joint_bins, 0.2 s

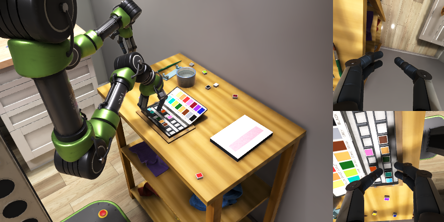R joints -36 -7 112 -25 -74 -140, 423 -27 44, 0 0 -100, -100 6 0, 25, tips 0 -21 146, 12 21 147, -12 21 147. L joints 10 18 85 -40 -97 -103, 563 383 63, 0 0 -100, -9 100 0, 25, tips 0 22 145, 12 -20 146, -12 -20 146. Torso joints 697. Base. Camera -32 -770 771, 43 63 -65, 79 -61 -6

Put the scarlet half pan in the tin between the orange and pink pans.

145 115 141 129 129 126 50 128 128 128 128 128 128 128 128 128 128 132 122 130 134 123 50 128 128 128 128 128 128 128 128 128 128 128 128 128
